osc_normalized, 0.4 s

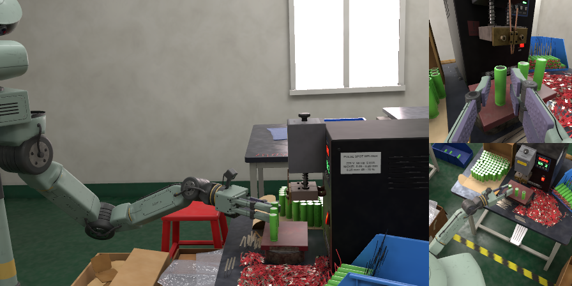R 682 -464 87, 24 -97 -8, -97 -25 0, 30. Camera -159 -1353 529, 59 78 -21, 79 -61 -6

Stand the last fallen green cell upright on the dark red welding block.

[-0.022, 0.081, 0.005, 0.000, 0.000, 0.000, 0.50]
